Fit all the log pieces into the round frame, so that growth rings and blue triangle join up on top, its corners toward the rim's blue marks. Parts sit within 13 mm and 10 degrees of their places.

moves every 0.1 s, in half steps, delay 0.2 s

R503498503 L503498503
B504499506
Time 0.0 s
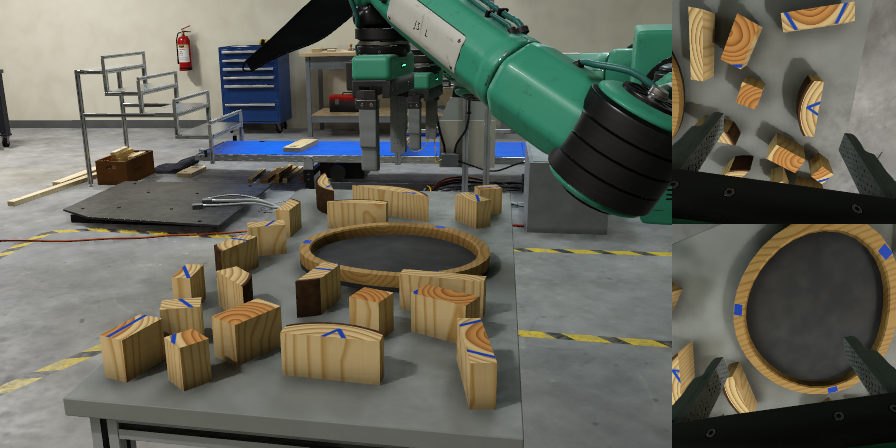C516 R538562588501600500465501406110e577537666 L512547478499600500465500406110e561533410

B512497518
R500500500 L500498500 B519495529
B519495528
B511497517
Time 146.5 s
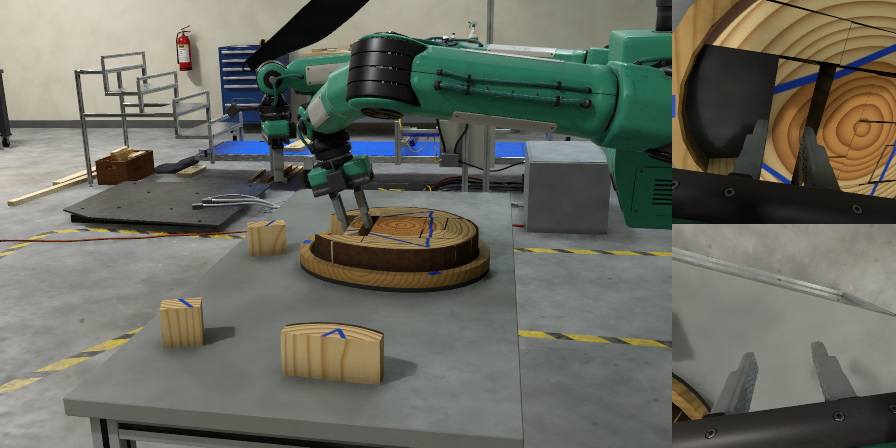C516 R463589647500600500479500598051e557529652 L505600581527596495594473479029e516522498

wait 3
R504498498500500500505 L503498500500500500514
hold
R504498498
hold
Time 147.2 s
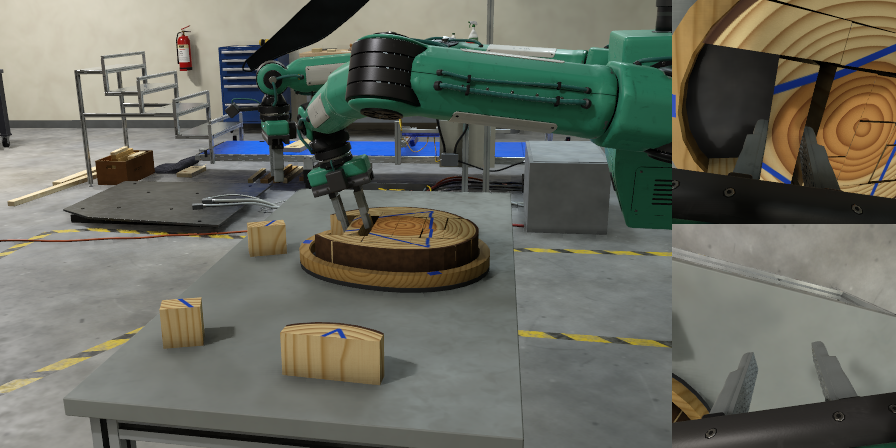C516 R463589647500600500479500598057e557529652 L505600581527596495594473480035e516523497

L503492500
L501474498
R505498488 L493454489500504503500
R504496464 L475442464501516506500
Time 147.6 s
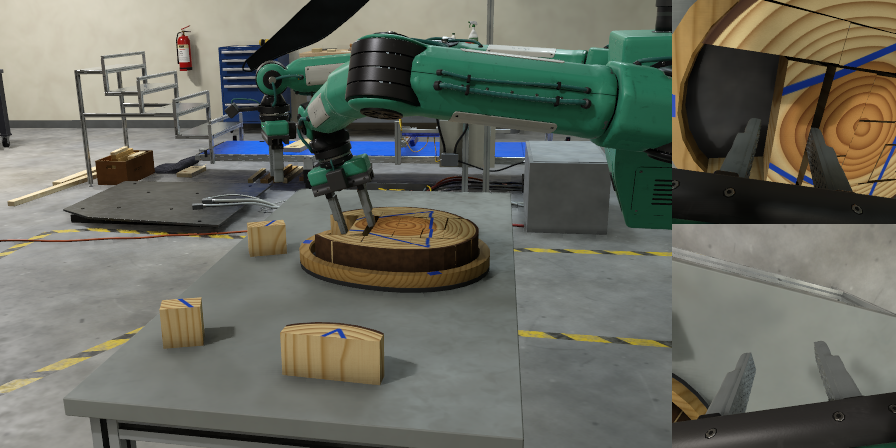C516 R463589647500600500479500598056e557530652 L505599581527596495594472479044e516522497

R502496432 L455446435501528506500
R500496396 L436464408502538507500e506484445
R499498372 L425486392504542508500e506494435
R499498365 L421498388505542509500e507504431
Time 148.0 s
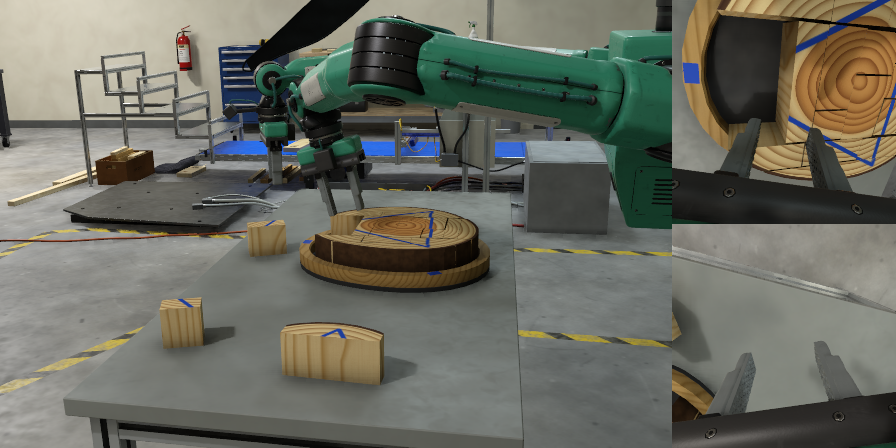C516 R463589638500600500479500598056e556529650 L498588572523597492591476466043e517518492

R501498369 L422500390504542508500e508512434
R502496380 L424500391505544507500e510512438
R502496400499502502500 L423498393506544508500e511514439
R504498423 L423498393506544508500e513514443
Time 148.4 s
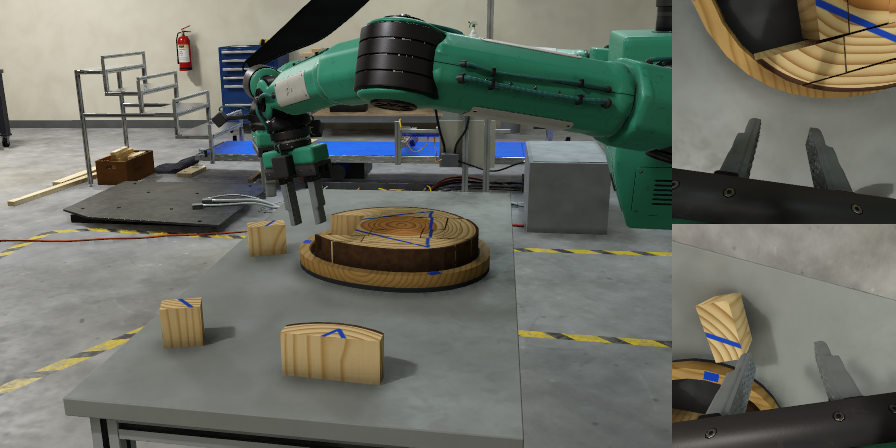C516 R462589610500600501479499598056e552528637 L481588550514598490578482439043e518517477

R503498449 L423498395506542508500e513514449
R503500477 L423498395506544508500e512518453
R504498495 L423498395508544506500e512518460
L423498395508544506500e511518468
